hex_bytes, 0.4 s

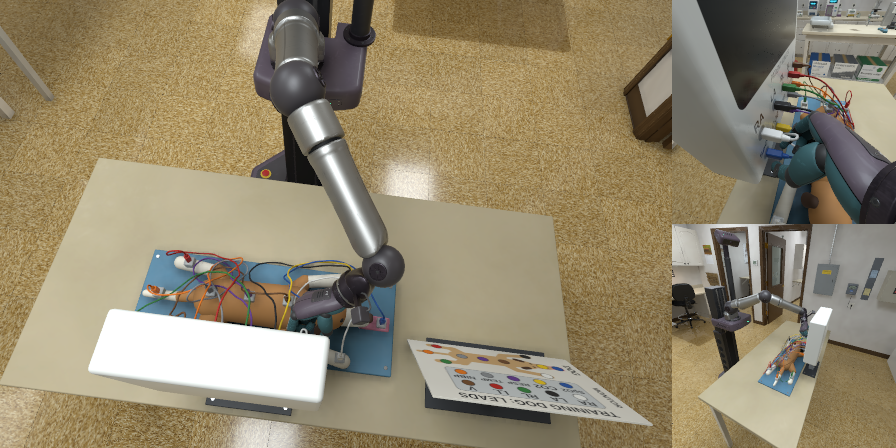R -13 866 152, -11 81 -58, -98 0 19, 12, tips 15 28 124, 15 66 125, 6 43 74, -10 40 65, -22 39 59. Base. Camera 1079, 5 90 44, 100 -5 0

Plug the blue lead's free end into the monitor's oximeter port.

74376D5DA800800800E21800800800800800800800800800800800800800800800800800800
